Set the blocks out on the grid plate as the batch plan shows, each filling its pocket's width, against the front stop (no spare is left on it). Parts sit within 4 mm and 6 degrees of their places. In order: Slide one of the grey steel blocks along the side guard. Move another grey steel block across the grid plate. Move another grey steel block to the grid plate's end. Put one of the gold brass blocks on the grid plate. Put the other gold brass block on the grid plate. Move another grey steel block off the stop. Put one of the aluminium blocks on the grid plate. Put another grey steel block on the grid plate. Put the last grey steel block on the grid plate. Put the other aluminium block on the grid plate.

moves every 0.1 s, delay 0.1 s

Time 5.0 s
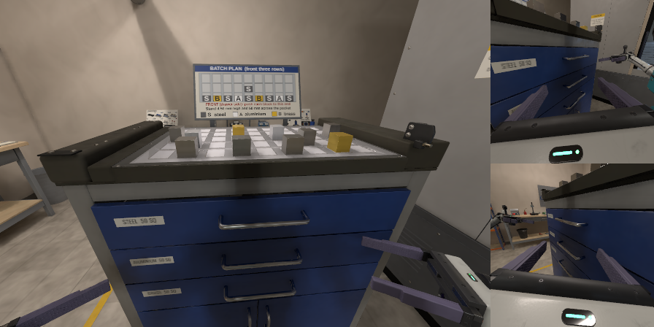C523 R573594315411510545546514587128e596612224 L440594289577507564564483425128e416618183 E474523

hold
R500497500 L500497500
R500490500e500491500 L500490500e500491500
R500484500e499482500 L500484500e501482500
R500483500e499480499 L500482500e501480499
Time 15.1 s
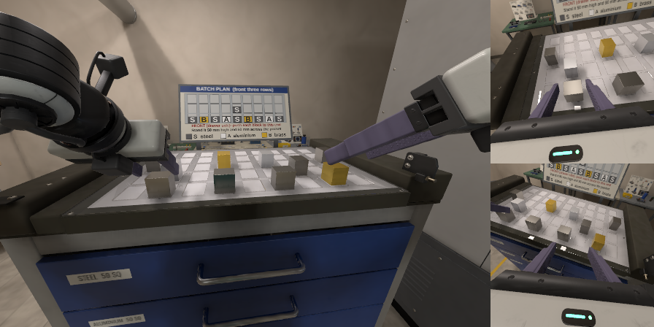C519 R546523316471557577594500535082e622534262 L451539336489560579599500514068e388523270 E502519

L499519511500500500500
L499512507
L499505503
hold
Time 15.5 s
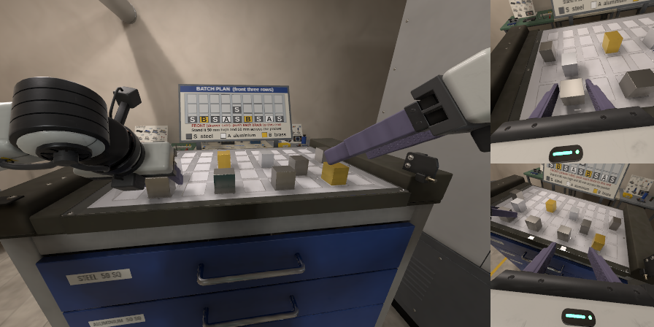C519 R546523316471557577594500535082e622534262 L450548341489560579599500514068e387527271 E502519

hold
L500500500500500500460
L500500500500500500460
L500500500500500500460
hold
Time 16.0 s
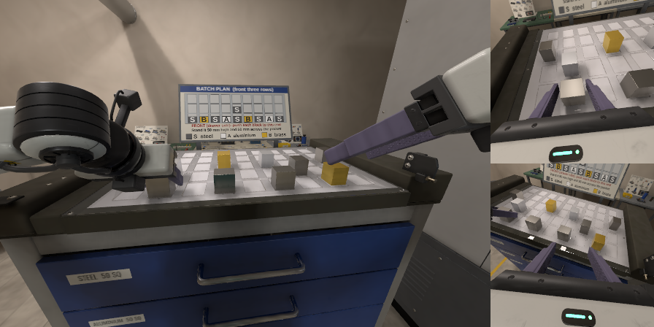C519 R546523316471557577594500535082e622534262 L450548341489560579599500514064e387528271 E502519

L500500500500500500460
L500500500500500500490
L500499500500500500490
L500496500500500500490
L500492500
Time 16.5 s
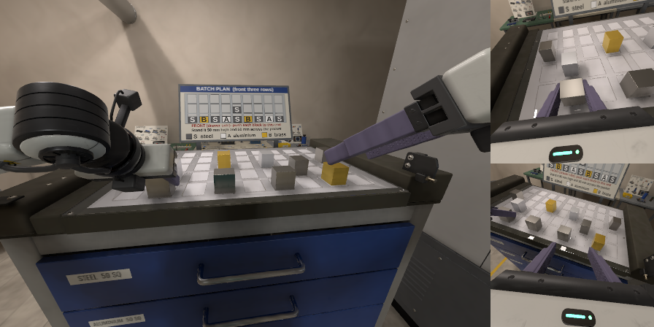C519 R546523316471557577594500535082e622534262 L450548341489560579599500514050e387528271 E502519

L500484500
L501480499
L501484498
hold
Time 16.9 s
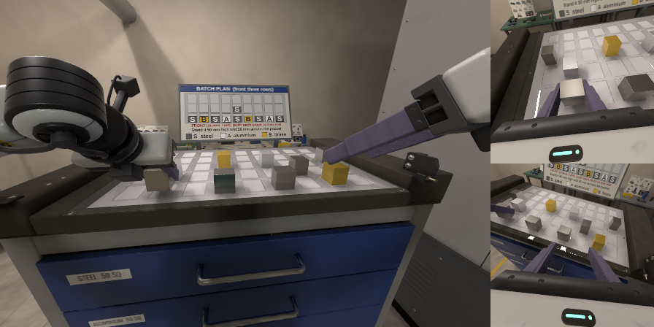C519 R546523316471557577594500535082e622534262 L450543341489560579599500514050e388526271 E502519

hold
hold
L490496499500500499500
L478495498501500498500
